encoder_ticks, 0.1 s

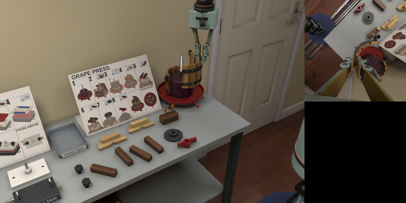R joints -23 28 121 -1 32 75, 599 242 1051, -1 -1 -100, 78 63 -1, 9. Torso joints 187. Base. Camera -413 1122 1680, 72 -43 -55, -52 -85 -2
1784,2363,3429,2041,2408,2901,9,187,0,0,2048

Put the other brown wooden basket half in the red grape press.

1788,2373,3407,2047,2413,3108,0,187,0,0,2048
